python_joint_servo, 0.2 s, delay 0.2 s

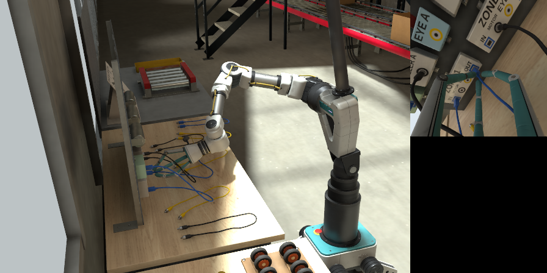R joints 118 21 -118 94 -154 62 105, 850 -43 86, 94 -1 -33, -33 0 -94, 15, tips 0 -13 199, 13 7 199, -12 7 199. Torso joints 210. Base. Camera 963 1562 986, -18 -88 -43, -97 23 -7
arm.servo_j([2.053, 0.370, -2.053, 1.649, -2.680, 1.090, 1.829])
arm.gripper.move(0.015)
arm.move_thumb(0.000, -0.013, 0.199)
arm.move_index(0.013, 0.007, 0.199)
arm.move_middle(-0.012, 0.007, 0.199)
torso.move(0.210)
base.move(0.000, 0.000, 0.000)

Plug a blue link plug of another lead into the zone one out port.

arm.servo_j([2.053, 0.369, -2.052, 1.642, -2.677, 1.086, 1.825])
arm.gripper.move(0.001)
arm.move_thumb(0.000, -0.004, 0.199)
arm.move_index(0.006, 0.003, 0.200)
arm.move_middle(-0.007, 0.005, 0.199)
